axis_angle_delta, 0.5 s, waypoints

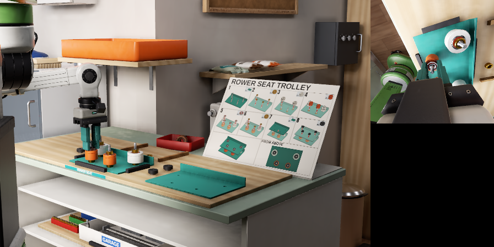R 675 -175 71, 0 0 -100, 60 -80 0, 25. Base. Camera -1092 -309 449, 98 -9 -17, -9 -100 0

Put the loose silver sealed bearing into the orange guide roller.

position: 0.0 0.0 -0.1; rotation: -0.72 -0.26 -0.65 0.1; gripper: 4.0
